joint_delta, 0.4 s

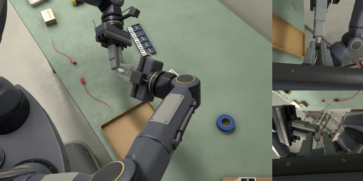R joints 20 41 34 91 24 71 -149, 439 -21 1051, -33 85 -41, -63 -52 -58, 20. L joints 7 44 12 89 43 82 104, 434 13 1042, -40 -88 -24, -67 11 73, 10. Torso joints 512. Camera 275 -428 1691, 22 45 -87, 86 -50 -4

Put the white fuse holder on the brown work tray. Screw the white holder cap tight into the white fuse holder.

R502498500504503495500488 L500500500500500500500491
